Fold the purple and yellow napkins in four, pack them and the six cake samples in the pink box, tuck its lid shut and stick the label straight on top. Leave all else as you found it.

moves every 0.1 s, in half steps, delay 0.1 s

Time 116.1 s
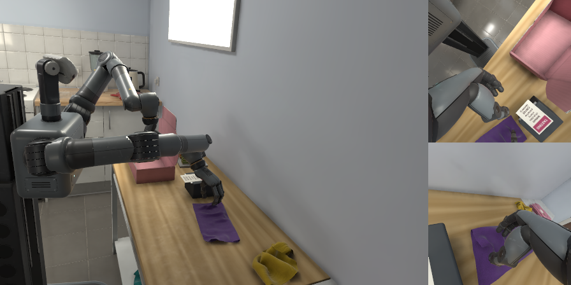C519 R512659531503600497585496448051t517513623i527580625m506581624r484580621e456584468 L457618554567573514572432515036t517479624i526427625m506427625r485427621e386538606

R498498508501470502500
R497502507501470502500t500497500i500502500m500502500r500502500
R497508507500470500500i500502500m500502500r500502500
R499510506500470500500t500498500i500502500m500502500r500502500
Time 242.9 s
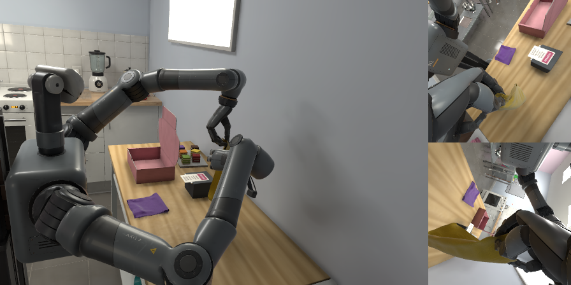C519 R519602486511539591401499513000t518544618i525558622m506563622r486564621e500610368 L520586509546589502589454506000t516458623i524445624m506448625r487452621e436546518

R502500499t501509497i499491498m500497500r500496500
R500500500499500498500t501506498i499492498r500496500
Rt500502500i499494499m500498500r500497500
Rt500498502i500496500m500499501r500497500 L500500500
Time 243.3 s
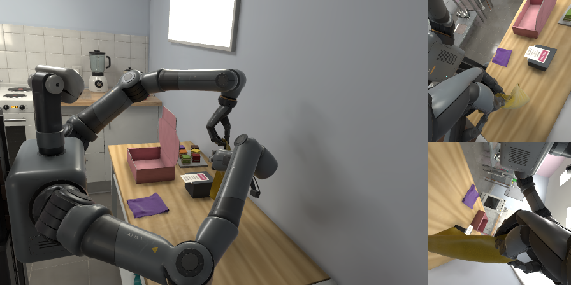C519 R520602486508539592400500509000t518545619i525558623m506561623r486560621e501610369 L520586509545589499589455499000t516458623i524445624m506448625r487452621e436547519

Rt500496502i500498500m500500501
Rt500496502r500498500
Ri500499500r500498500
Rt500497501
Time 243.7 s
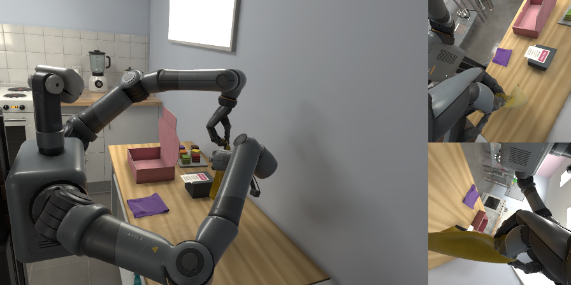C519 R520602486509539592400500509001t517541621i524557623m506561624r487557621e501610369 L520586509545589499589455499000t516458623i524445624m506448625r487452621e437547518

Rt500497501i500501500
Rt500496501i500501500
Ri500502501
hold
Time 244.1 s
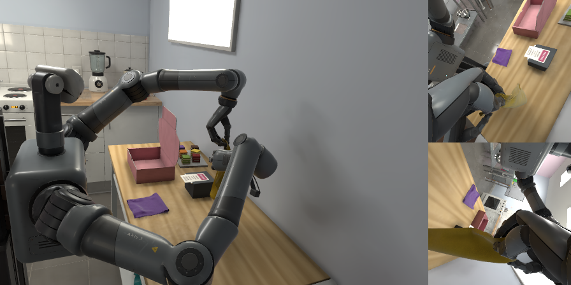C519 R520602486509539592400500509005t517538622i524557623m506561624r487555621e501610369 L520586509545589499589455500000t516458623i524445624m506448625r487452621e437547518

Rt499498501
Rm500501501
hold
Rm500500501r500499500
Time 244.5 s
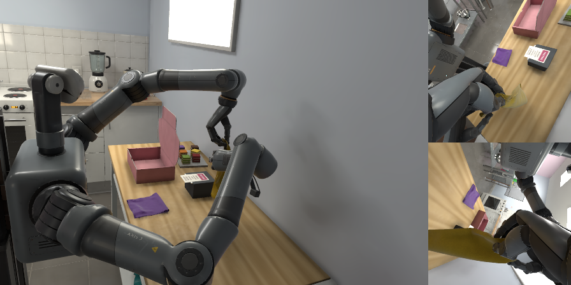C519 R520602486509539592400500509009t517535623i525558625m506561624r487555621e501610369 L520586509545589499589455500000t516458623i524445624m506448625r487452621e437547518

Rm500499500
hold
Rt500501500i500499500r500499500
hold
